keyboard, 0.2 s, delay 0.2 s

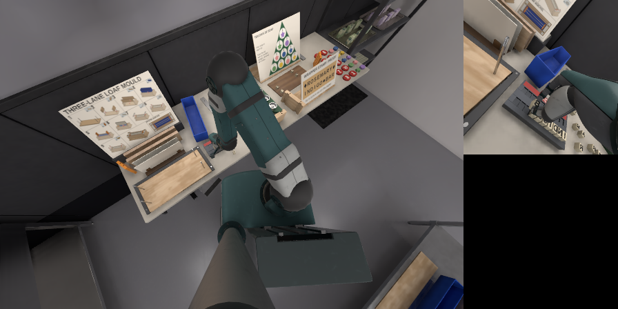R -98 826 388, -4 100 -3, -55 0 83, 3, tips 15 34 123, 16 60 125, 6 45 63. Base. Head -3 68. Camera 893, 0 93 37, 100 0 0

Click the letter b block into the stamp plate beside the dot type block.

> x3 thumb 1 0 0
